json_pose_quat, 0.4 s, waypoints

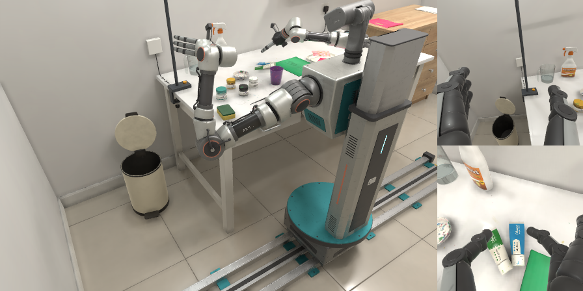R 800 -147 869, 68 32 -66, 45 -89 4, 58, tips 0 -40 145, 23 102 129, 0 36 146, -23 102 129. L 438 503 1117, 99 8 -7, 6 -96 -27, 126, tips 0 76 145, 23 -74 147, 0 -74 147, -23 -74 147. Base. Camera -753 1022 1535, 72 -37 -59, -49 -87 -5
{"right": {"position": [0.800, -0.147, 0.869], "rotation": [0.079, -0.885, -0.217, -0.404], "gripper": 0.058, "thumb": [0.000, -0.040, 0.145], "index": [0.023, 0.102, 0.129], "middle": [0.000, 0.036, 0.146], "ring": [-0.023, 0.102, 0.129]}, "left": {"position": [0.438, 0.503, 1.117], "rotation": [0.119, -0.728, 0.070, -0.672], "gripper": 0.126, "thumb": [0.000, 0.076, 0.145], "index": [0.023, -0.074, 0.147], "middle": [0.000, -0.074, 0.147], "ring": [-0.023, -0.074, 0.147]}, "base": [0.000, 0.000, 0.000]}

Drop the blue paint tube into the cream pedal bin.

{"right": {"position": [0.803, -0.162, 0.847], "rotation": [0.021, -0.896, -0.135, -0.422], "gripper": 0.060, "index": [0.023, 0.103, 0.129], "middle": [0.000, 0.038, 0.146], "ring": [-0.023, 0.103, 0.129]}}
